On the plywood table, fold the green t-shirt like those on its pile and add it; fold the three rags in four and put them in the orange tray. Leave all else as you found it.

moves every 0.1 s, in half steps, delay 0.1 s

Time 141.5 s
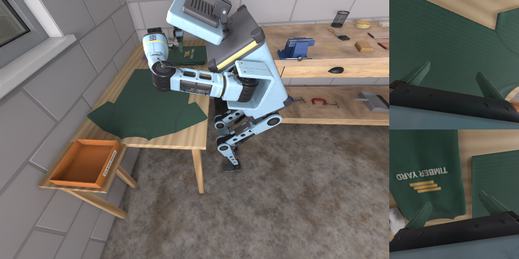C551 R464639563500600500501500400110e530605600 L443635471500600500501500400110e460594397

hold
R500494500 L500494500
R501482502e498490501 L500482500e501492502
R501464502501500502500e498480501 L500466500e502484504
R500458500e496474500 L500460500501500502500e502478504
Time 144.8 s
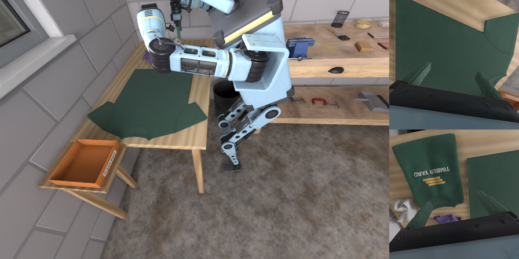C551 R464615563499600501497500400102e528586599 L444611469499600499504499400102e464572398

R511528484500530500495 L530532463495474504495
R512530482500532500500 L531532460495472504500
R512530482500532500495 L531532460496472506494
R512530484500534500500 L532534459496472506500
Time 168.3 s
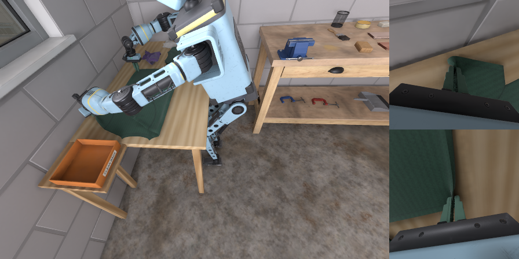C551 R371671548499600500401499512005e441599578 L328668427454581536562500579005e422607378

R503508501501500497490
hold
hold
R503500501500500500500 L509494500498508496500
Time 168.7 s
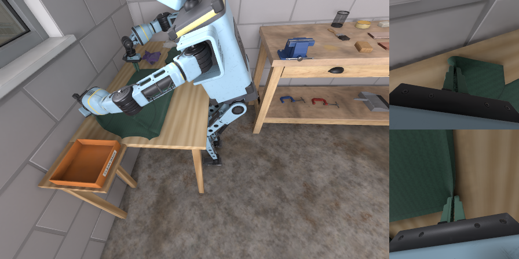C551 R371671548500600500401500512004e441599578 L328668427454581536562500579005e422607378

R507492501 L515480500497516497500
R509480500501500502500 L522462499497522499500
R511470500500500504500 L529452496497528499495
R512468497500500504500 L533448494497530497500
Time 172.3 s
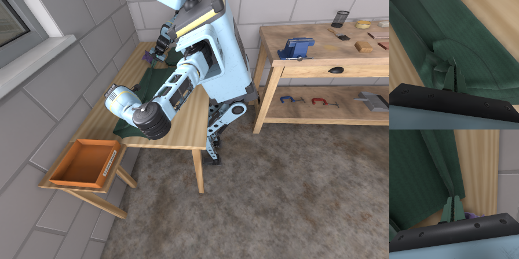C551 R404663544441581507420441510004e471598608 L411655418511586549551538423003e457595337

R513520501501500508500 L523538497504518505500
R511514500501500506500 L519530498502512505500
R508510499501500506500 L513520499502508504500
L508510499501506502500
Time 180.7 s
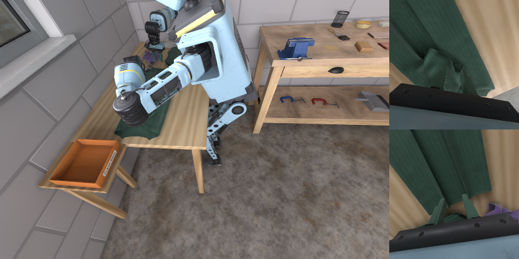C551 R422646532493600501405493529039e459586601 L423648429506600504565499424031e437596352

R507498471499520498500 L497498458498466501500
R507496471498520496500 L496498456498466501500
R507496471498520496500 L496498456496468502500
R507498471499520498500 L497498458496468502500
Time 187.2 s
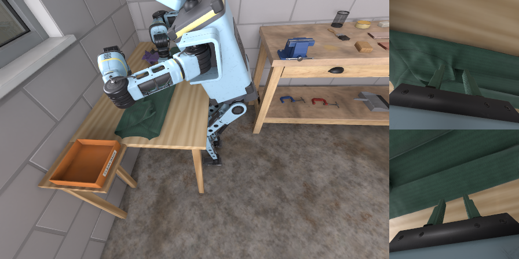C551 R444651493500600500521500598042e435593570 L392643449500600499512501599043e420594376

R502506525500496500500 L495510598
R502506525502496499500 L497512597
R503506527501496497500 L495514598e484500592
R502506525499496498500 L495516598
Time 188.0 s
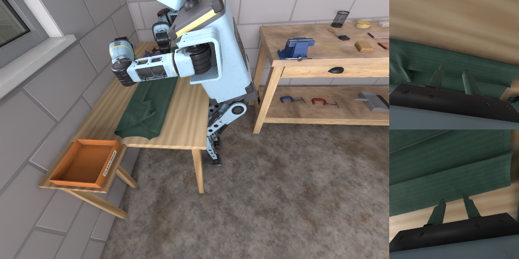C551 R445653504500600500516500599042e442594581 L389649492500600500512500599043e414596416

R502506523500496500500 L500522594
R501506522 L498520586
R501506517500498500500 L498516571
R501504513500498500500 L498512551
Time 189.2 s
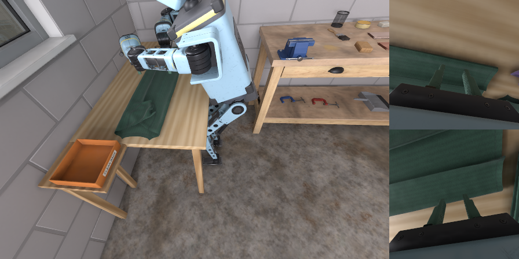C551 R445655511500600500513500599042e447594588 L389655518500600500512500599043e423597448

B498482500
R500500504 B498476501
B498471501
B497468501
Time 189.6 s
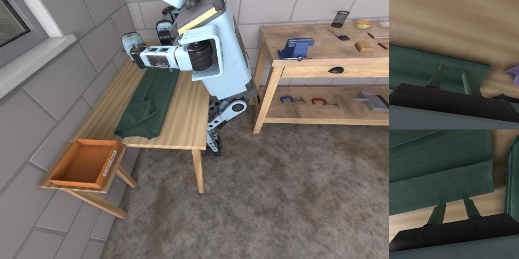C551 R447655518500600500512500599042e448594595 L391655525500600500512500599043e424597455

B497466501
B497467501
B497469500
B498473500
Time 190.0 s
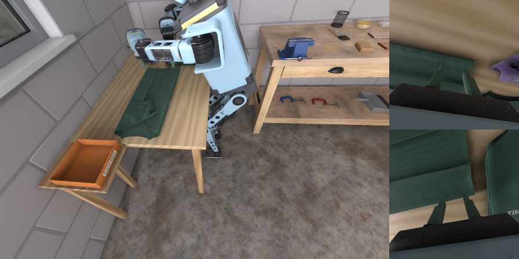C551 R450655533500600500512500599042e451594608 L394655539500600500512500599043e427597468

B498478501
B499485501
B499492500
hold
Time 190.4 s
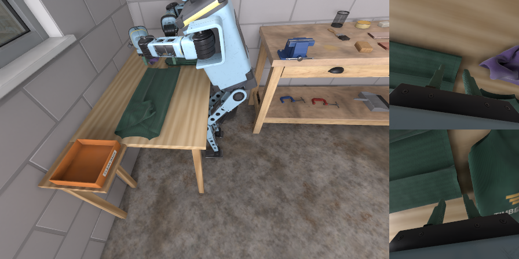C551 R452655541500600500512500599042e453594618 L395655548500600500511500599043e429597478

hold
hold
hold
hold
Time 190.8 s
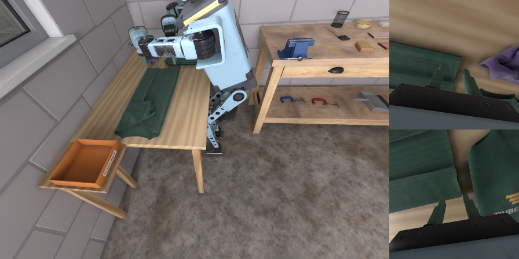C551 R452655541500600500512500599042e453594619 L395655547500600500511500599043e429597478

hold
hold
R500508500 L500508500
R500516500500500500503 L501516502
R501524502 L503526501
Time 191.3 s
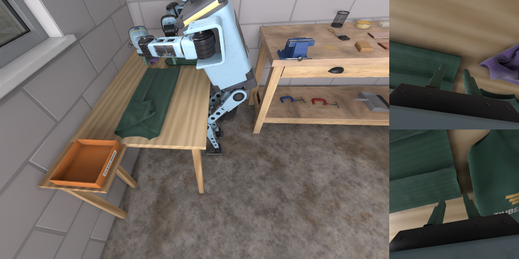C551 R452656541500600500512500599042e453595619 L395656548500600500511500599043e429598478

R499530503 L503530501500500500503
R498534501 L502534499
R500534500501498502500 L501532502
R500532500 L501532502
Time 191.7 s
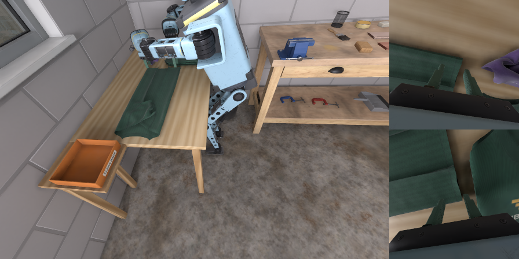C551 R451662541500600500512500599045e454599619 L396662548500600500511500599046e430601479

R500532500500500500500 L503530501
R500530500 L500526500
R501526502 L499522498
R501518502 L500518500
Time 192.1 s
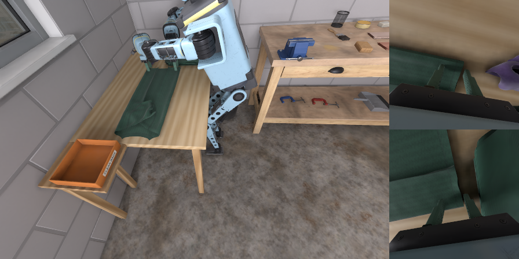C551 R451669541500600500512500599045e454603618 L396668548500600500511500599046e432604480

R500512500 L500512500
R500510500 L500512500
hold
hold
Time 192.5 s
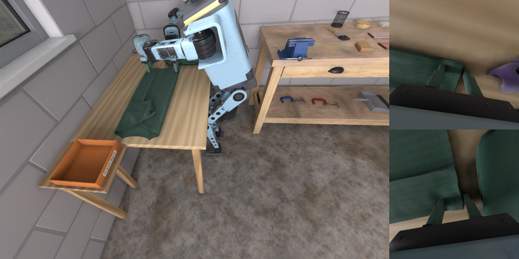C551 R451671541499600500512501599045e455604618 L396670548500600500511500599046e432604481

hold
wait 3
R501510502496500500500e507498510 L500510500500500500500
R501510502487500501500
R501510502
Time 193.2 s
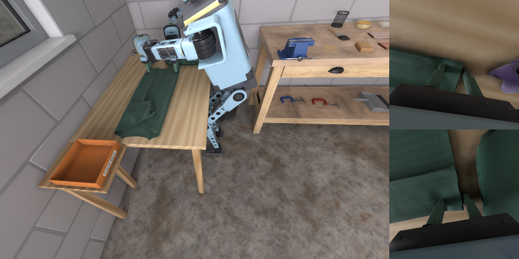C551 R451671541499600497512503599045e456604619 L396670548499600499511501599046e433604482

R500508500497500499500
R500508500
hold
hold
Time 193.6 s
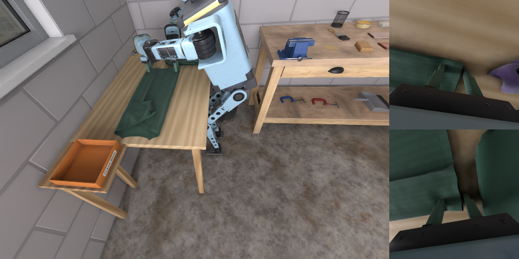C551 R451671541499600493512507599045e458604622 L396670548499600499511501599046e433604482

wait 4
R500508500502500499496 L499510498501500497496
R499508498
R499508498502500499494 L499510498503502497495
R499508498 L500510496
R499508498502500499496 L500510496502500499494
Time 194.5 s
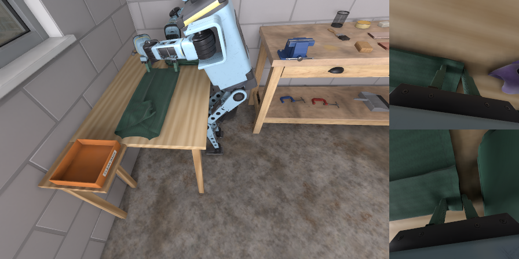C551 R451671540499600493511507599036e457604621 L396670547500600499512501599037e433604482

R498508496 L499510494500500500500
R499508498502500499495 L498510496499500498495
R500508496 L498510495
R498510496502500499495 L498510496500500500495
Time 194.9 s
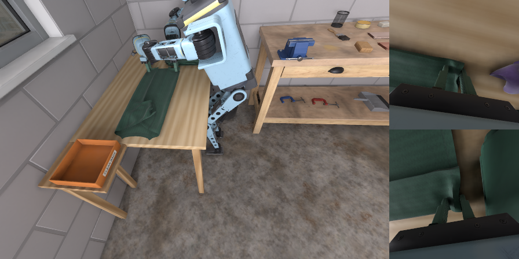C551 R451671539499600493511508599027e457604620 L396670546500600498512502599027e432604481

R498510496 L499510494500500500500
R499510498502500499495 L499510494500500500496
R500510496 L499510494499500498500
R498510496502502499495 L499510494499500498495
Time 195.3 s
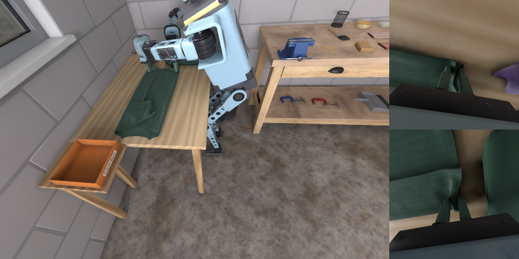C551 R451671538499600493511508599018e456604619 L396670545500600498512502599019e431604480

R498510496 L499510492
R498510496502500499493 L499510494500500500493
R499510492500500500493 L498510490497500499493
R499510492 L497512488
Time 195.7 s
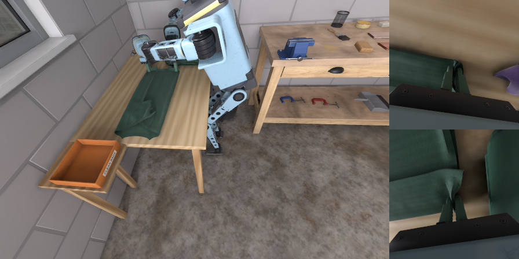C551 R451671537499600493511507599006e455605618 L396670544500600497512503599007e431604479

hold
hold
hold
hold
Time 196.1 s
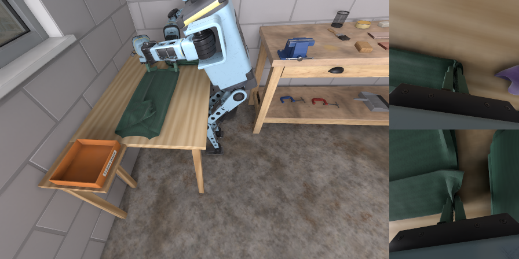C551 R451671536498600493512507599006e454605617 L396670544500600497512503599007e431604478

hold
R501508497501500497500 L498508495
R500496496 L497496493
R500478496504500498490 L496480491500500500500
R499456492506500499500 L497458488504500500500
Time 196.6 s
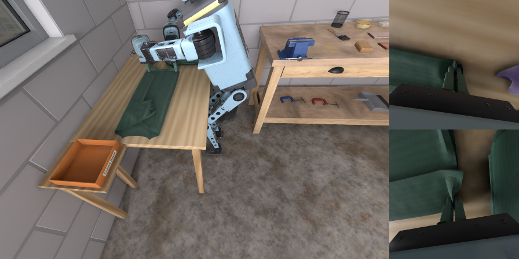C551 R451670536499600494512506599006e454605617 L395669543501600496512504599005e430604478

R499438487508500499500e472460475 L499442487506500499500
R500434485508500499500e470456472 L497438484
R499436483506500499500e475460472 L497440484504500498500
R497436479e477462473 L496438482
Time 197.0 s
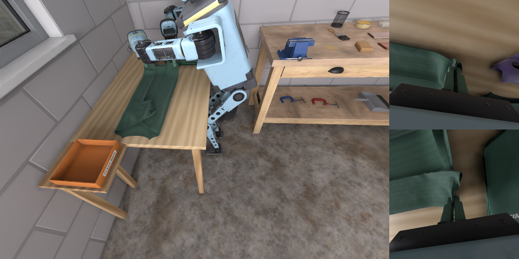C551 R451657533500600499512501599004e449598612 L395657540501600499512500599005e426600471

R496438476 L497438477
R496440471 L496440471
R497442469 L495442469
R495444465 L495444469
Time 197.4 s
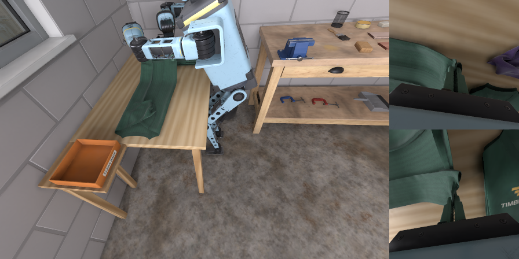C551 R450643528500600500512500599004e444590606 L394643535501600501512499599005e423593464

R495444463 L494444466
R496446460502500499500 L495446463504500498500
R495448459504502500500 L494450461506502499500
R495450454506504499500 L495452459508502499500
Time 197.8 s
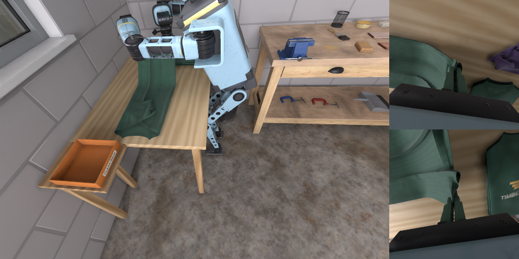C551 R449631520500600501512499599004e440583598 L393631527501600502513497599005e421588456

R495454454506504499500 L495454459508502499500
R495462459506502499500 L494460461508502499500
R495470465504502498500 L494468467508502499500
R497478473502502499500 L498478475506502499500
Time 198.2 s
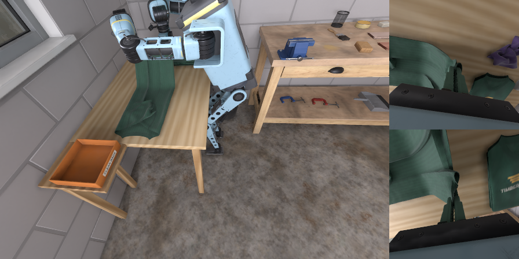C551 R448622510500600506514494599004e436575585 L392622518502600509514491599005e419584445

R498484481 L498486481
R500492489502500499500 L498492490
hold
hold
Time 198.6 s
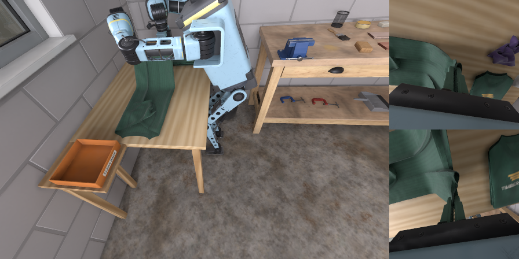C551 R448619507501600507515493599004e435573580 L391619515502599511515489598005e419584440

hold
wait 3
B500501500
B500504501
B500511502
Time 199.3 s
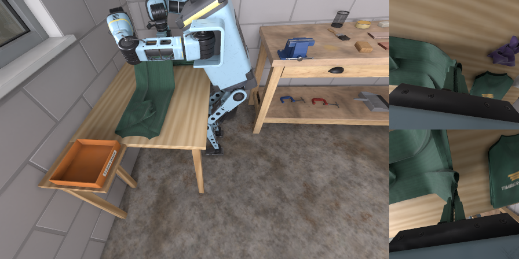C551 R448619507501600507515493599004e435573579 L391619515502599510515489598005e419583440

B500518502
B500525503
B500529504
B500532505
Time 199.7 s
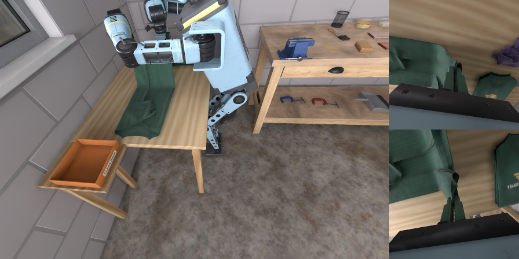C551 R447619498501600507514493599004e434573572 L390619505502599510514489598005e419583433

B500534505
B501533504
B501531504
B500527504
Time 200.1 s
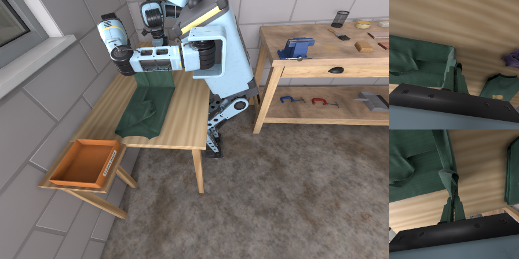C551 R445619482501600507512493599004e431573557 L389619489502599511513489599005e418583417

B500522503
B500515502
B500508501
hold
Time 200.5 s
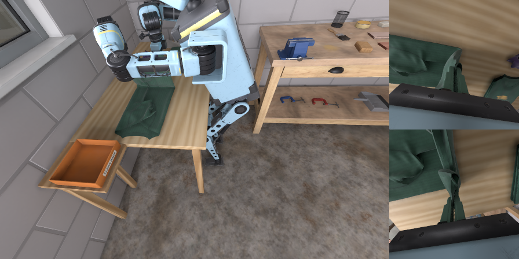C551 R444619472501600507512493599004e430573546 L388619479502599511512489599005e418584406

B500500500
B500501500
B500503501
B500504501
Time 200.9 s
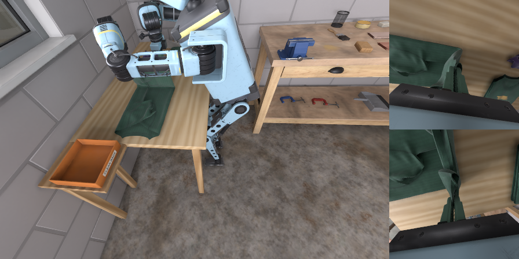C551 R444619473501600507512493599004e430573545 L388619479502599510512489599005e418584406

B500505501
B500506500
B500507501
B500507501
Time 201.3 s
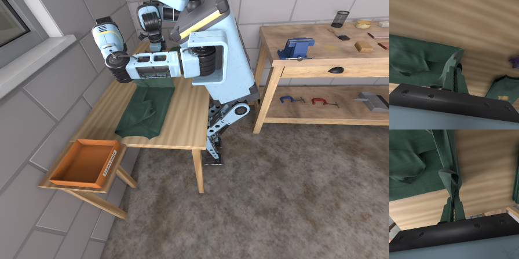C551 R444619470501600507511493599004e429573543 L387619477502599511512489599005e418584403

B500508501
B500508501
B500509501
B500509501
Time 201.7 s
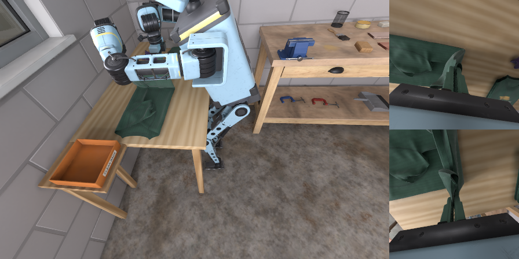C551 R444619466501600507511493599004e429573539 L387619473502599511511489599005e418584400

B500510501
B500510502
B500510502
B500511502
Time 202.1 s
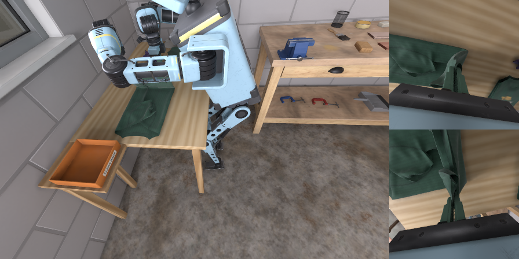C551 R443619462501600507511493599004e428573535 L387619468502599511511489599005e418584395

B500511501
B500511501
B500511502
B500511502
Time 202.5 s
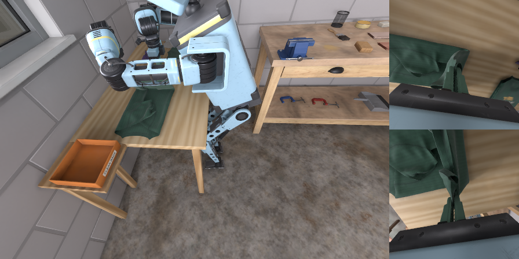C551 R443619457501600507510493599004e428573530 L386619462502599511510489599005e417584390

B500510501
B500510501
B500510501
B500509502
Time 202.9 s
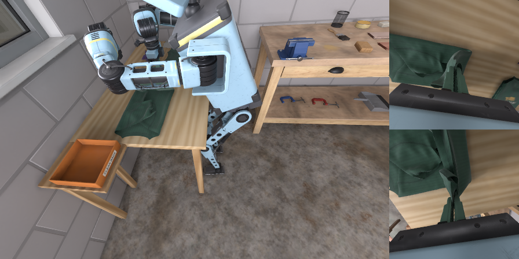C551 R443619452501600507510493599004e427573525 L386619457502599511510489599005e418584385

B501509502
B501508501
B500507500
B500507501
